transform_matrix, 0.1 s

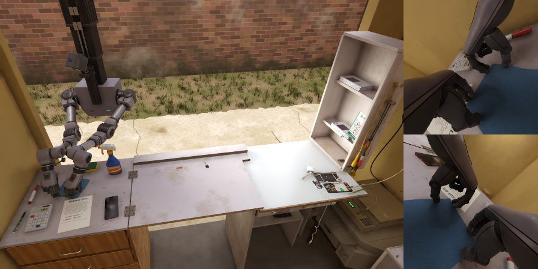R 740 -79 34, 1 -2 -100, 94 35 0, 33, tips 15 22 125, 23 70 125, 5 70 125, -11 40 66, -27 38 59. L 752 29 34, 2 2 -100, -83 55 -1, 32, tips 15 -22 124, 23 -70 125, 5 -70 125, -11 -40 67, -27 -37 60. Base. Camera 1702 721 1086, -82 3 -57, 3 100 0
right matrix: -0.352 0.936 0.014 0.740 0.936 0.353 -0.023 -0.079 -0.027 0.005 -1.000 0.034; gripper: 0.033; thumb: 0.015 0.022 0.125; index: 0.023 0.070 0.125; middle: 0.005 0.070 0.125; ring: -0.011 0.040 0.066; little: -0.027 0.038 0.059
left matrix: -0.551 -0.835 0.022 0.752 -0.834 0.551 0.022 0.029 -0.030 -0.006 -1.000 0.034; gripper: 0.032; thumb: 0.015 -0.022 0.124; index: 0.023 -0.070 0.125; middle: 0.005 -0.070 0.125; ring: -0.011 -0.040 0.067; little: -0.027 -0.037 0.060
base: 0.000 0.000 0.000

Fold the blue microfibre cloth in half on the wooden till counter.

right matrix: -0.354 0.935 0.015 0.739 0.935 0.355 -0.022 -0.079 -0.026 0.006 -1.000 0.030; gripper: 0.023; thumb: 0.015 0.028 0.124; index: 0.023 0.066 0.125; middle: 0.005 0.066 0.125; little: -0.027 0.038 0.060
left matrix: -0.551 -0.835 0.019 0.751 -0.834 0.551 0.022 0.029 -0.029 -0.004 -1.000 0.031; gripper: 0.024; thumb: 0.015 -0.027 0.124; index: 0.023 -0.066 0.125; middle: 0.005 -0.065 0.125; ring: -0.011 -0.041 0.066
